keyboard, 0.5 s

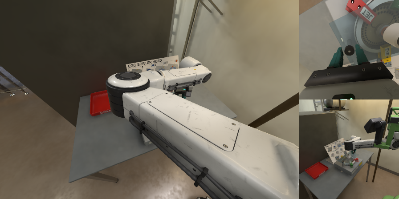R 184 468 417, 0 100 0, -99 0 -14, 40. Base. Camera 1444, 0 75 66, 100 0 0

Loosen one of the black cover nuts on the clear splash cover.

> e19 x40
